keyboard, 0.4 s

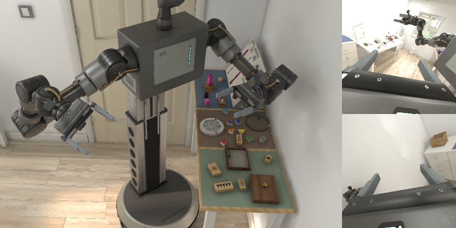R -194 671 691, 82 12 -56, -56 40 -73, 110. L 232 768 962, -89 7 -45, -45 -5 89, 110. Base. Camera 1285, 2 65 76, 100 -3 0

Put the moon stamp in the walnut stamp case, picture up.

L> d1 B 0 0 14.3
